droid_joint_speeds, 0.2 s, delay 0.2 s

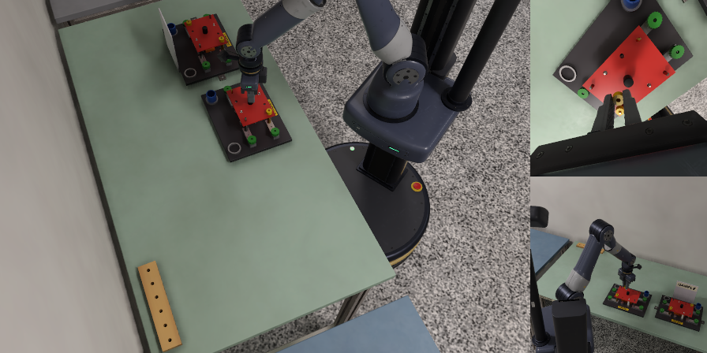R joints 57 38 98 0 43 1, 284 -348 958, 1 -1 -100, -85 -53 0, 16. Torso joints 585. Base. Camera 1019 263 2134, -39 -30 -87, -60 80 -1

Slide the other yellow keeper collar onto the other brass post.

[0.19, 0.36, -0.47, 0.00, 0.10, -0.15, 0.90, 0.000, 0.000, 0.000, 0.00]
